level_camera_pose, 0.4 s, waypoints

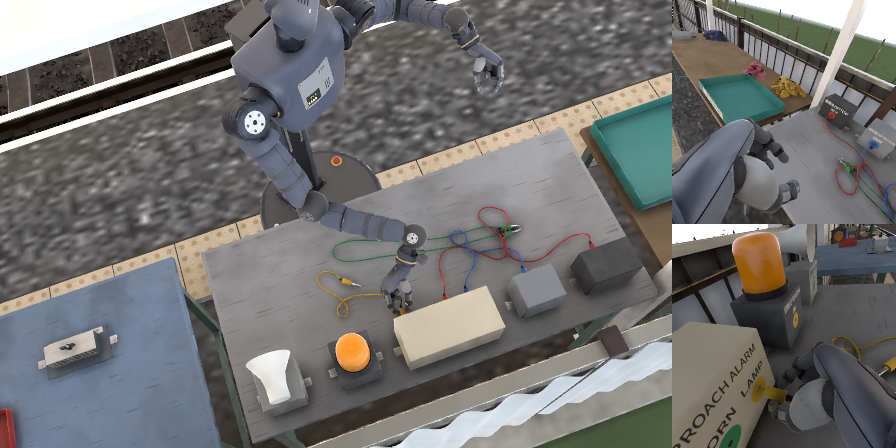R 33 1881 555, 27 71 -66, -93 0 -38, 7, tips 16 31 125, 16 63 126, 7 45 63, -10 43 56, -22 41 51. L 309 1668 1162, -6 67 -74, -100 0 9, 13, tips 15 -27 124, 15 -67 125, 7 -44 74, -10 -40 66, -21 -39 60. Base. Camera 1930, -8 91 40, 100 9 0
R508970389527571434407500462007t500500500i500500500m500500500r500500500l500500500 L577917540494567426400500509013t500500500i500500500m500500500r500500500l500500500 B500500500

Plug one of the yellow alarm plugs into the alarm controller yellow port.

R507971393527571434407500462012t499496500i499504500m499500505r500498507l501498506 L577917541494567426400500508013i499499500r500500499 B500500501
